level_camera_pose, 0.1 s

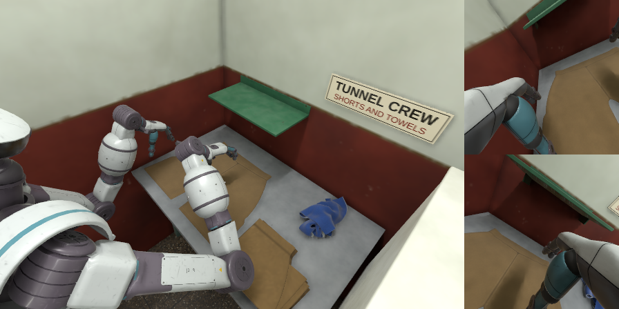R -50 778 797, 16 98 13, 74 -21 64, 119, tips 21 -14 152, 30 130 154, 6 130 154. L -345 757 910, 0 100 0, -49 0 -87, 119, tips 21 13 152, 30 -130 154, 6 -130 154. Base. Camera 952, 0 67 74, 100 0 0
R487695449516598513574479564119t500500500i500500500m500500500 L414689477500600500451500413119t500500500i500500500m500500500 B500500500

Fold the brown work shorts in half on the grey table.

B500472523
